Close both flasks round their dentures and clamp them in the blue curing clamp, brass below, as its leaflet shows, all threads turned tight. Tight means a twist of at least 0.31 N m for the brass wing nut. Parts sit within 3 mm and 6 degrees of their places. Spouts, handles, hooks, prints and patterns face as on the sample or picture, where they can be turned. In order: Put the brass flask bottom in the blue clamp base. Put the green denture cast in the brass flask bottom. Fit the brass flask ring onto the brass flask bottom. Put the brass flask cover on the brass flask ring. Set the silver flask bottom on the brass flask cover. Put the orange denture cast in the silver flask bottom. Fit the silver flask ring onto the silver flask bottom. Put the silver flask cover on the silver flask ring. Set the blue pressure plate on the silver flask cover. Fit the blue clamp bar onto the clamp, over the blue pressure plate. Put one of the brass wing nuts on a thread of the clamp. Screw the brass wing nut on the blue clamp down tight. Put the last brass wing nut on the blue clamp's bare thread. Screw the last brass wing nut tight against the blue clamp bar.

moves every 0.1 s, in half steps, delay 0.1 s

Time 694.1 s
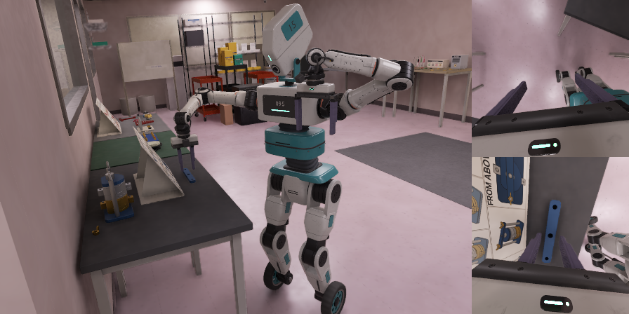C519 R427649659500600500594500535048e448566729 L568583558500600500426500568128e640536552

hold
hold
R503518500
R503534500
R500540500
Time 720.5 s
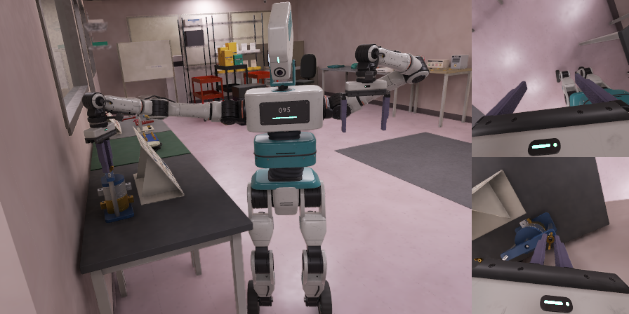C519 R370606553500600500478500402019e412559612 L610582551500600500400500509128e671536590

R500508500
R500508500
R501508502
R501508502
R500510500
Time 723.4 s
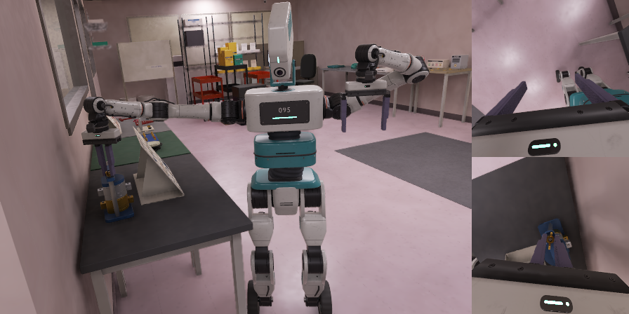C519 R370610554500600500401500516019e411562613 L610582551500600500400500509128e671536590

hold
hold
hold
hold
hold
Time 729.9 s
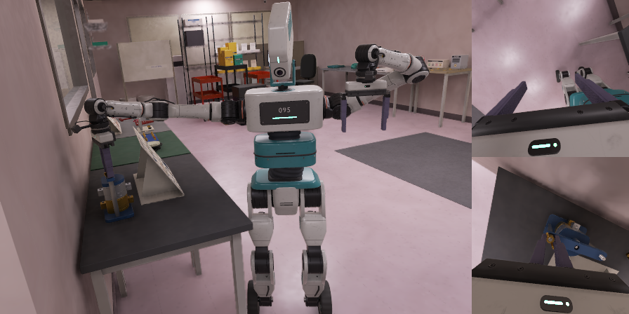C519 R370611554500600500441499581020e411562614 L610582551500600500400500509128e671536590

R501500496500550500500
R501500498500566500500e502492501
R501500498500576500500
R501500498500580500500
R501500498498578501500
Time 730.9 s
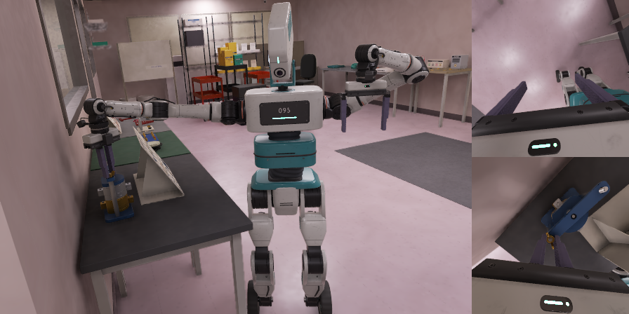C519 R370611553500600501557499582020e411561613 L610582551500600500400500509128e671536590

R501498498501578502500
R502498499501578502500
R502498499501576502500
R502498499501560502500
R502498499501540502500
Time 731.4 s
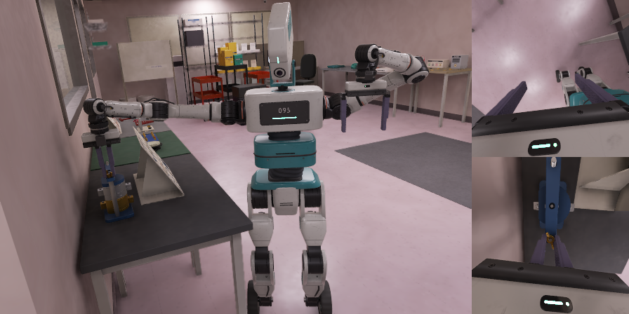C519 R370611553501600500598499522020e411562613 L610582551500600500400500509128e671536590

R502498499501520502500
hold
hold
R502498499500500500500
hold
hold
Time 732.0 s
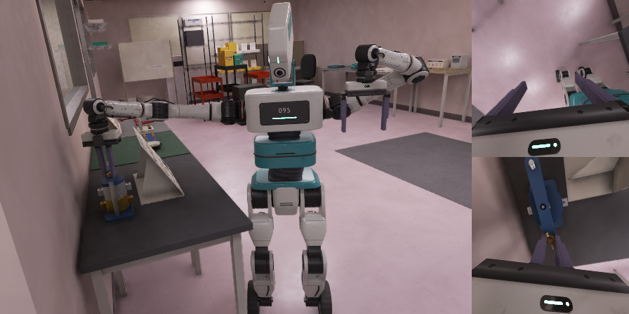C519 R370611553501600500600499503020e411562613 L610582551500600500400500509128e671536590

hold
R502498499500498500536
hold
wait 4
R498502501
R498500501501478502500
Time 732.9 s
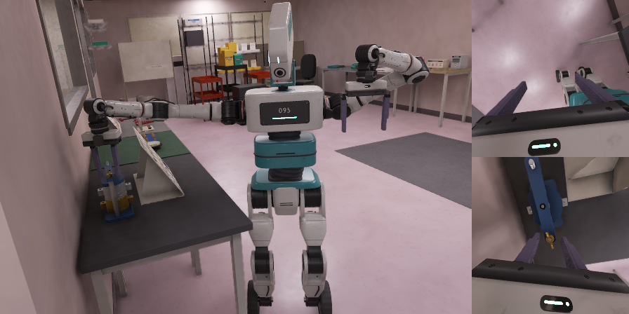C519 R370611553501600500600499504056e411562613 L610582551500600500400500509128e671536590

R500500500501452502500
R502500499500426500500
R502500499500404500500
R500500500500396500500
R500500500500394500500
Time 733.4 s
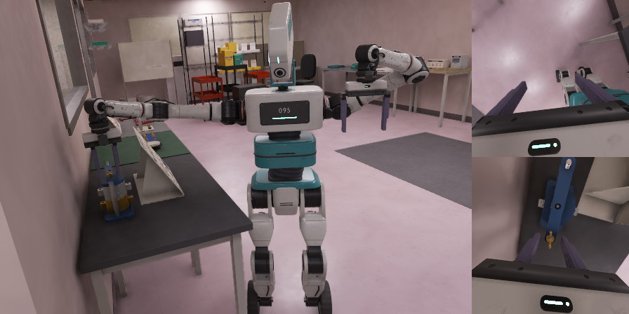C519 R370611553500600500584500555056e411562613 L610582551500600500400500509128e671536590

R500500500500394500500
R500500500500394500500
R500500500500394500500
R500500500500394500500e500494500
R498500501502394499500
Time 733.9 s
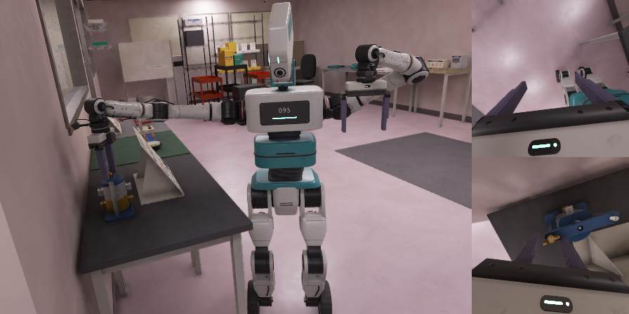C519 R370611553500600500497500600056e411563613 L610582551500600500400500509128e671536590

R500500500500392500500
R500500500500392500500
R500500500500396500500
R500500500500412500500
R500500500500434500500
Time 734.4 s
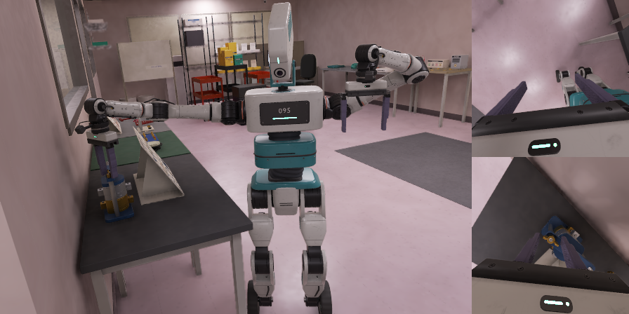C519 R370611553500600500413499550056e411562613 L610582551500600500400500509128e671536590

R500500500499464498500
R500500500500488500500
R500500500500498500500
R500500500500500500460
R500500500500500500460
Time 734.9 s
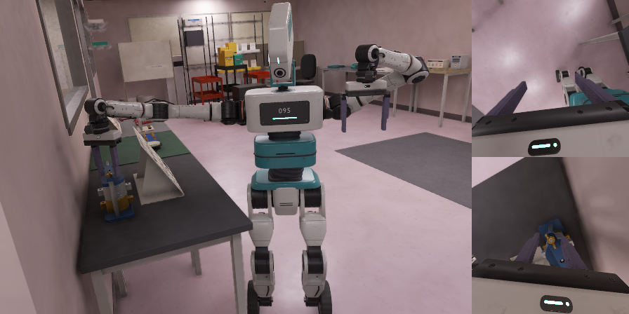C519 R370611553500600500402500520056e411563613 L610582551500600500400500509128e671536590

R500500500500500500460
hold
hold
R500500500500500500460
R500500500500500500467
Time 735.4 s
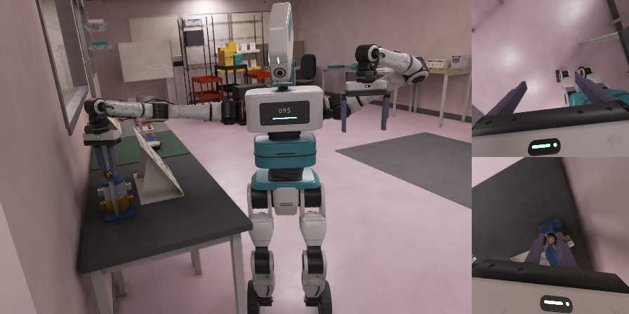C519 R370611553500600500402500520023e411563613 L610582551500600500400500509128e671536590

hold
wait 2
R501500498500526500500
R501500498500554500500
R501500498500570500500e499494498
R501500498500578500500
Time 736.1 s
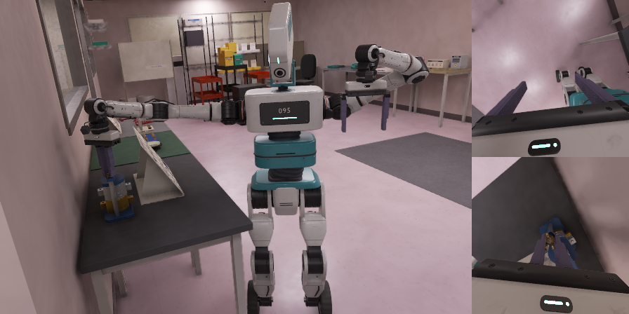C519 R370611554500600500408500539020e411563613 L610582551500600500400500509128e671536590

R501500498500582500500
R501500498500584500500
R501500498500584500500
R501500498500582500500
R501498498500582500500
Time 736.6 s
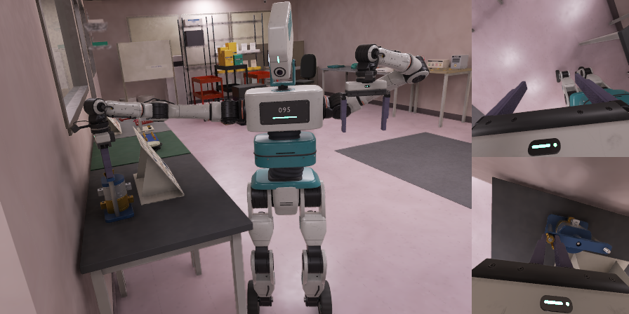C519 R370611554500600500462500592020e411562613 L610582551500600500400500509128e671536590

R501498498500582500500
R501498498501582502500
R501498498501584502500e503494503
R501498498501584502500
R501498498501582502500
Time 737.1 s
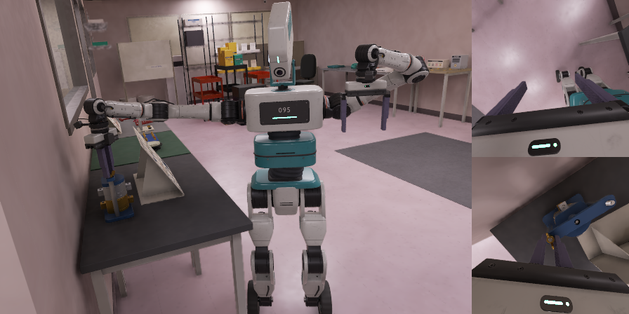C519 R370611553500600500539500592020e411562613 L610582551500600500400500509128e671536590

R501498498501582502500
R501498498501582502500
R501498498501582502500
R501498498501580502500
R501498498501562502500
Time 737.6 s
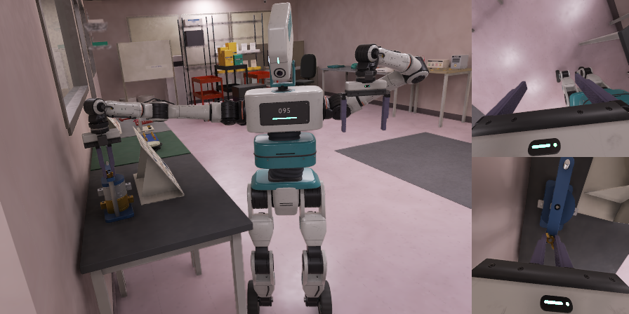C519 R370611553500600500596500529020e411563613 L610582551500600500400500509128e671536590

R501498498501542502500
R501498498501522502500
hold
hold
R501498498501500502536
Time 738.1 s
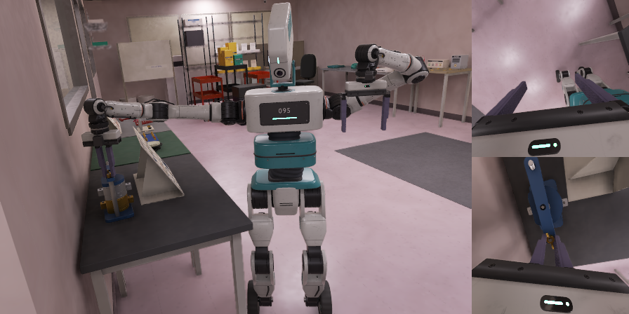C519 R370611553500600500600500502020e411563613 L610582551500600500400500509128e671536590

hold
hold
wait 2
R500500500
R500500500500494500500
R500500500502472499500
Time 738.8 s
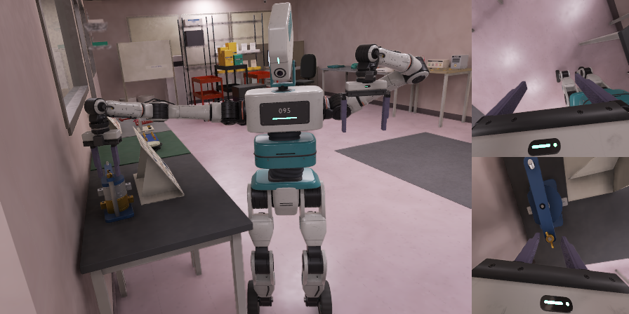C519 R370611553500600500600500502056e411563613 L610582551500600500400500509128e671536590

R500500500502446499500
R500500500500422500500
R499500502500404500500e499496504
R499500502500394500500
R500500500499392498500
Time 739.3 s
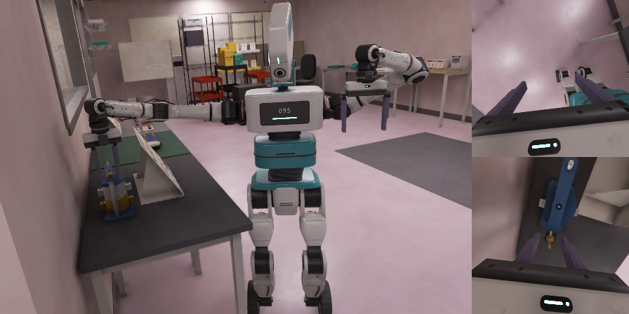C519 R370611553500600501582500557056e411562613 L610582551500600500400500509128e671536590

R500502500500394500500
R501500498500394500500
R500500500500394500500
R500500500500394500500
R500500500500394500500
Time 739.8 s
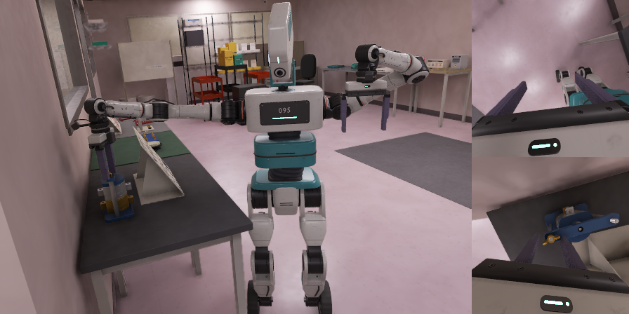C519 R370611553500600500494500600056e411563613 L610583551500600500400500509128e671536590

R500500500500394500500e501492502
R500500500500394500500
R500498500500396500500
R500500500502416499500
R500500500502440499500
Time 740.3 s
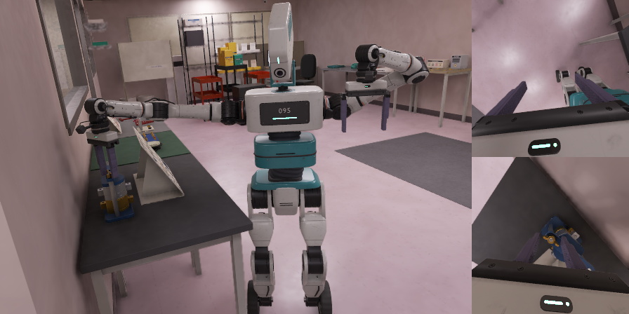C519 R370611553500600500412500547056e411562614 L610582551500600500400500509128e671536590

R500500500500468500500
hold
hold
R500500500500500500460
R500500500500500500460
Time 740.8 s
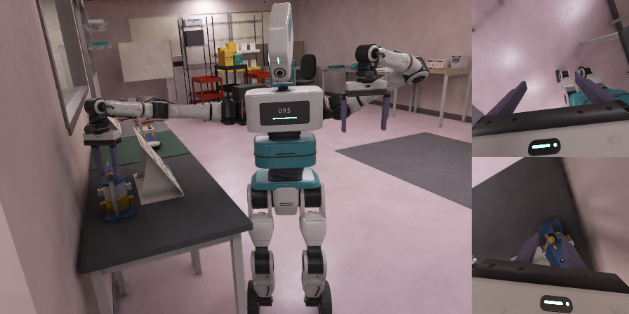C519 R370611553500600500402499521056e411562613 L610582551500600500400500509128e671536590

R500500500500500500460
R500500500500500500460
R500500500500500500467
hold
hold
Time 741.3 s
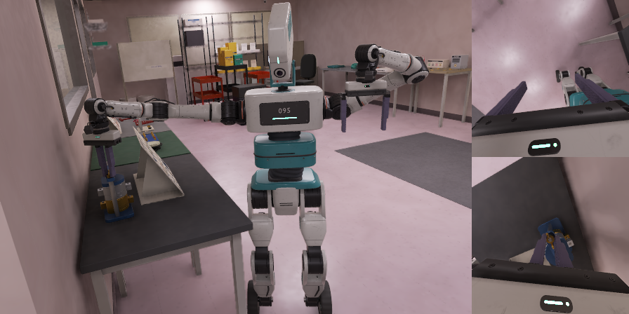C519 R370611553499600500402499520020e411562613 L610582551500600500400500509128e671536590

hold
R502500499499526498500
R502500499499554498500
R501500498500572500500
R503500497500576500500
R503500497498562501500
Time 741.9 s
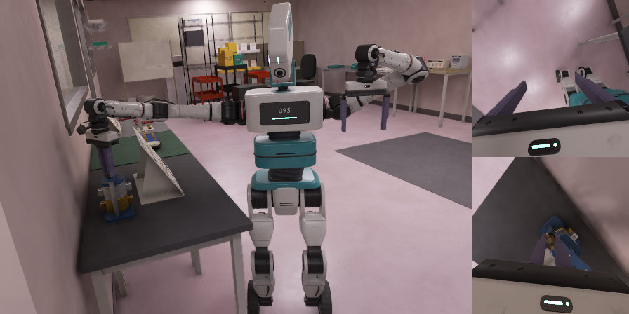C519 R370611553500600501422499562020e411562613 L610582551500600500400500509128e671536590

R500500500500486500500
hold
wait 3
R500500500500500500500
R500500500500508500500
R500500500500514500500
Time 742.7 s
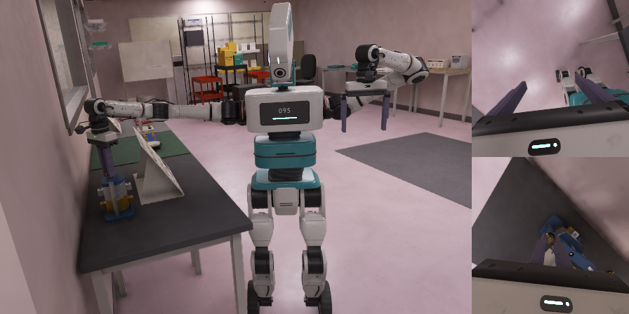C519 R370611553499600501419499559020e411562613 L610582551500600500400500509128e671536590

R500500500500520500500
R500500500500522500500
R500500500500522500500
R500500500500518500500
R500500500500514500500
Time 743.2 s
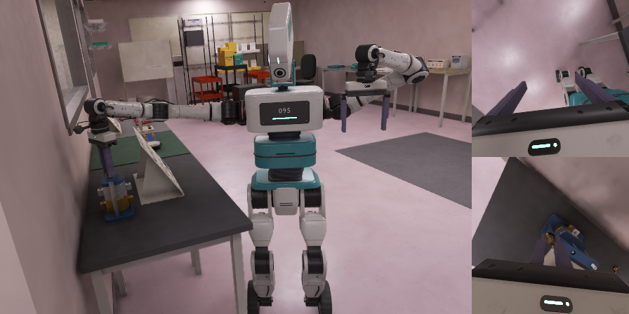C519 R370611553500600501426499567020e411563613 L610582551500600500400500509128e671536590

R500500500500514500500
R500500500500514500500
R500500500500514500500
R500500500500514500500
R500500500500500500500
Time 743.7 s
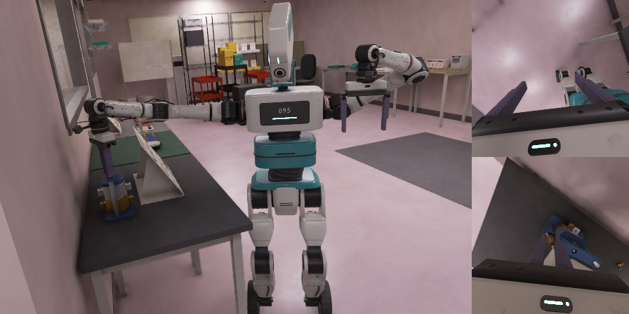C519 R370611553500600501429499571020e411563613 L610582551500600500400500509128e671536590

hold
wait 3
R500500500500498500511
hold
hold
hold
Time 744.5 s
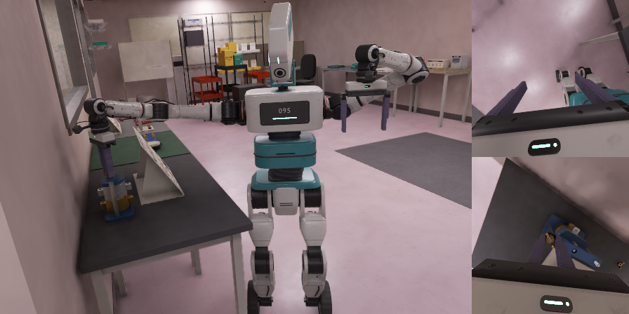C519 R370611553500600501430499571031e411563613 L610582551500600500400500509128e671536590

hold
R500488500
R500468500498500501500
R502456499498502499500
R502454499499504498500
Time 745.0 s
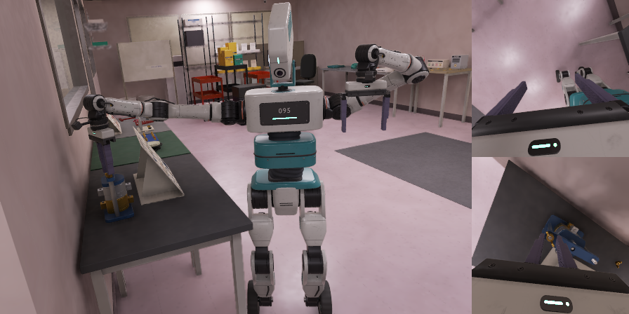C519 R370606553500600500429500571031e411562613 L610582551500600500400500509128e671536590

R500468500500504500500
R500488500
hold
hold
hold
B500500503
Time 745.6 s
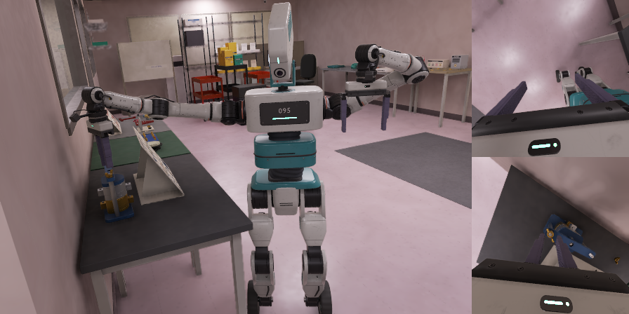C519 R370601554500600500431500572031e412559610 L610582551500600500400500509128e671536590

B500500511
B500500521
R501500498 B500500532
B500500542
R502498498 L502500502 B500500550
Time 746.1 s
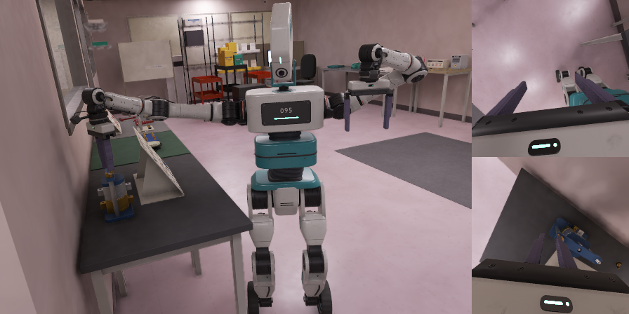C519 R375601543500600500427500568031e414559602 L615582555500600500400500502128e673536598

B500500558
B500500565
R502500498 B500500570
B500500573
B500500576
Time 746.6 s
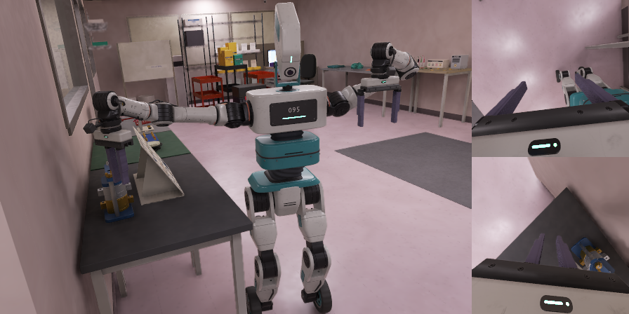C519 R406601500500600500412500547031e429559564 L634582575500600500403500476128e679537636

B500500577
B500500577
B500500575
B500500571
B500500566
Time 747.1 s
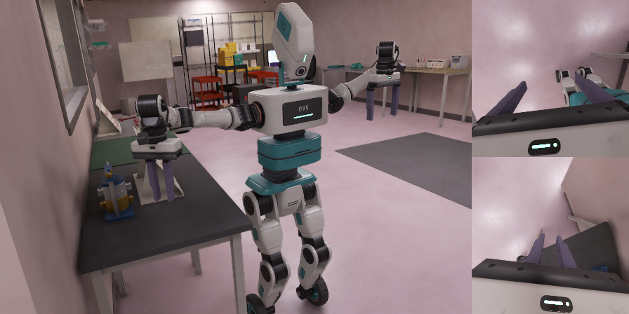C519 R447601467500600500402500521031e450559538 L647582600500600500413500451128e675537667

B500500560
B500500552
R497500501 B500500544
R497500501500500500500 B500500535
R497500501 B500500525
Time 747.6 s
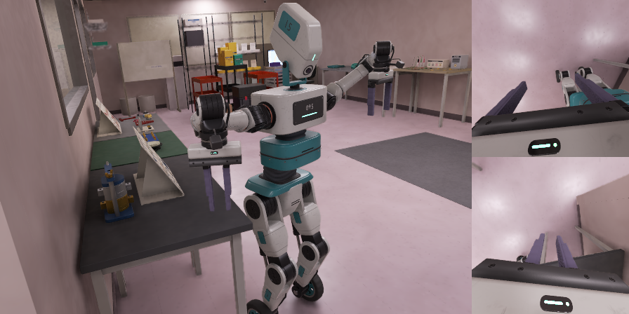C519 R486601449500600500400500499031e473559519 L652582623500600500425500433128e664537694

B500500515
R496500499 L499500497 B499500504
B495500496
B487500489
R499500502 B478500483
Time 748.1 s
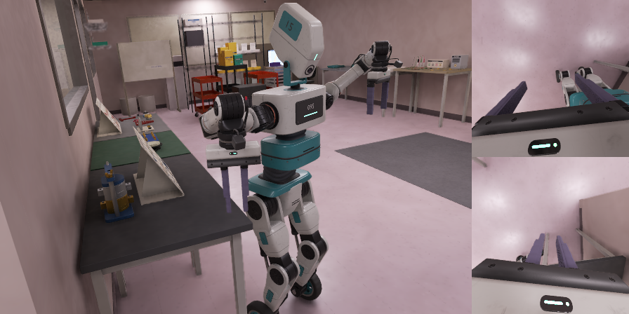C519 R493601447500600500400500495031e478559516 L652583627500600500429500430128e661536699

B470501476
R496500502 B463501471
B457501466
L498500499 B451502461
B446502456
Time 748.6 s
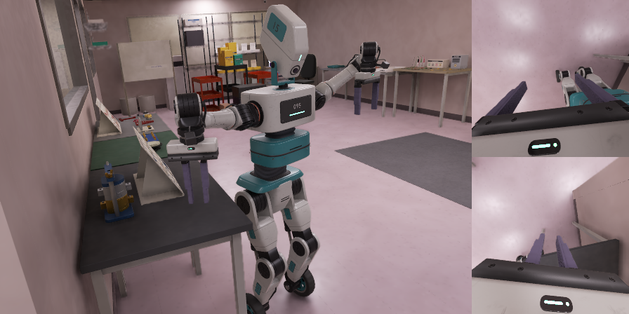C519 R463601466500600500400500505031e454559537 L639583630500600500422500437128e655536701

R498498504 B441503452
B437503449
R499498502 B434503447
B432503446
B431504445
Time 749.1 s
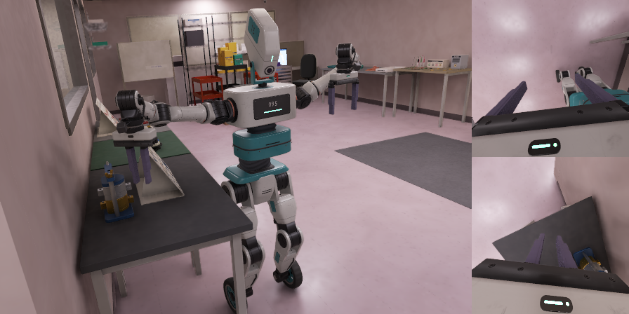C519 R411601512500600500403500523031e416559582 L615583639500600500412500453128e644536705

B432504445
B433504445
B434503447
B437503449
B441503452
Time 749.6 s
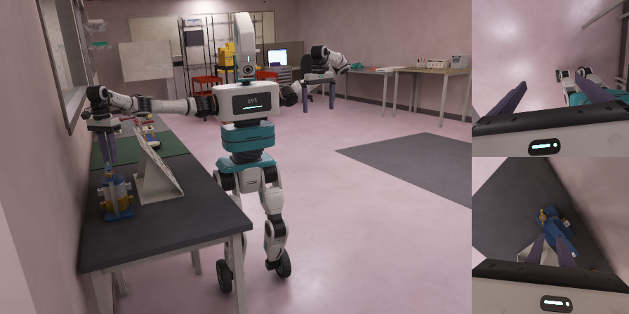C519 R365601573500600500410500543031e384559641 L590583655500600500404500473128e633536713

B446502456
B451502461
B457501466
R502500498 B464501471
B471501476
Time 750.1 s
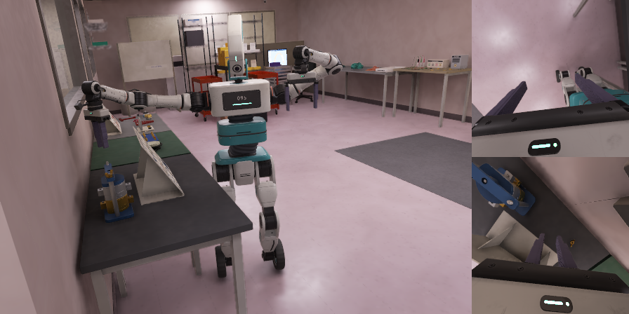C519 R338601627500600500418500558031e369559691 L574582670500600500401500489128e626536720

L502500498 B479500482
R502500496 L502500500 B487500489
B494500496
hold
hold
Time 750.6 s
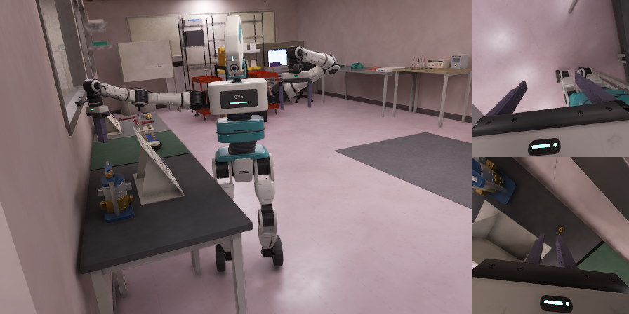C519 R331601647500600500422500562031e365559709 L569582677500600500400500495128e624536724

hold
L500500500
hold
hold
hold
B494500494
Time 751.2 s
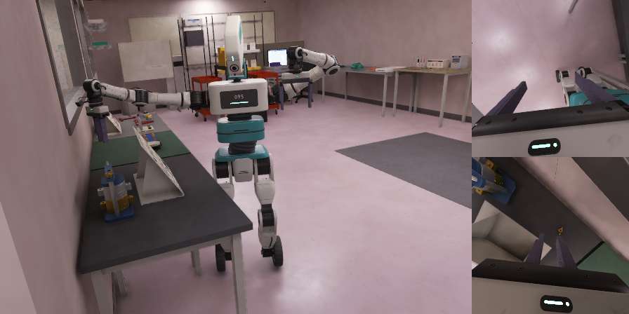C519 R331601646500600500422500562031e365559708 L570582676500600500400500495128e624536724

B485500484
B482500480
B488500488
hold
hold
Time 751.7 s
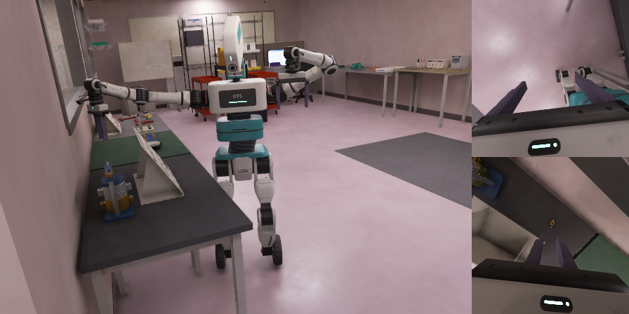C519 R326601661500600500425500566031e363559720 L566582680500600499400500499128e622536724

hold
hold
hold
hold
R500516500
